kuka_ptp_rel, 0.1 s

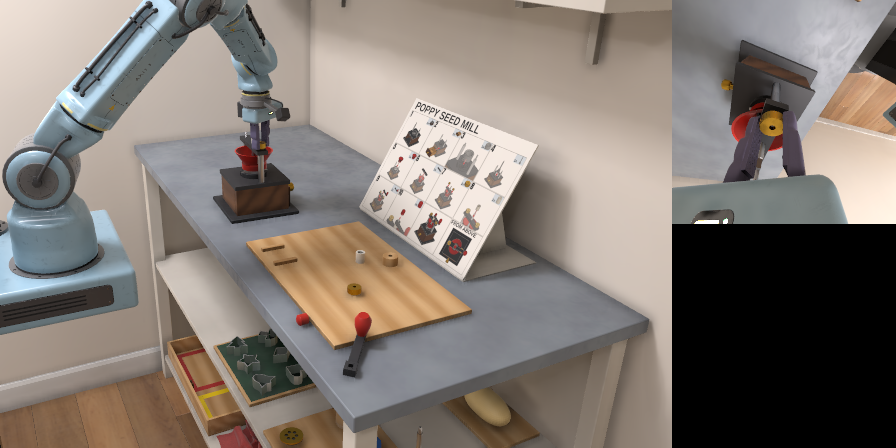R joints 13 39 50 103 -55 66 -86, 524 174 182, 0 -2 -100, -85 -53 1, 24. Torso joints 585. Camera 16 -1249 644, 41 82 -40, 90 -44 2

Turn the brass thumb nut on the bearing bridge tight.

PTP_REL {A1 -1.18, A2 -0.52, A3 -1.47, A4 -0.08, A5 1.24, A6 -0.56, A7 10.81}
GRIP(0.0)
